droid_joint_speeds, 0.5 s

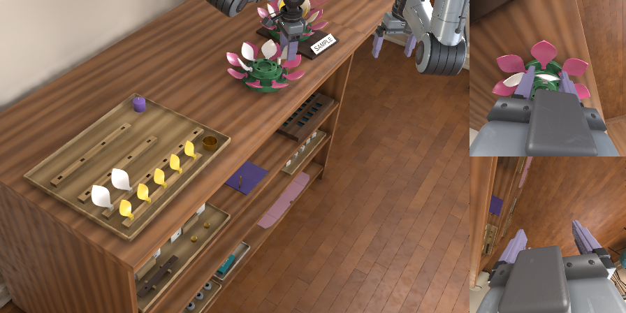R joints -26 -4 10 119 4 -92 -14, 274 -296 176, 0 0 -100, 0 -100 0, 94. L joints 24 1 -44 61 -54 -66 14, 414 -11 94, 1 -5 -100, -99 -17 0, 50. Torso joints 674. Base. Camera -1084 437 1071, 71 -14 -69, -14 -99 6

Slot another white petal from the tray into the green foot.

[0.00, 0.00, 0.00, 0.00, 0.00, 0.00, 0.00, 0.00, 0.02, 0.00, -0.04, -0.05, 0.06, 0.05, -0.04, 0.56, 0.000, 0.000, 0.000, 0.000]
